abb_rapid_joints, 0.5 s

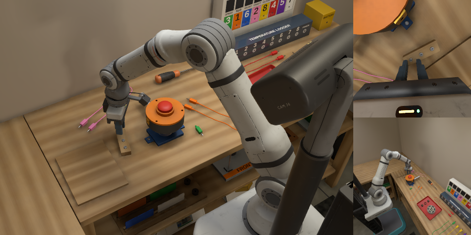R joints -23 33 101 0 46 -27, 564 210 901, 1 0 -100, -76 65 -1, 20. Torso joints 469. Base. Camera -334 593 1920, 59 -39 -71, -53 -84 2
MoveAbsJ [-22.7,33.3,100.5,-0.5,45.7,-26.6], vmax, fine, tool0;
g_MoveTo 20.4;
Set_torso [469.4];
Set_base [0.0,0.0,0.0];

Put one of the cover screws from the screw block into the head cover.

MoveAbsJ [-22.4,35.5,100.5,-0.5,43.5,-26.9], vmax, fine, tool0;
Set_base [0.1,-0.1,0.0];
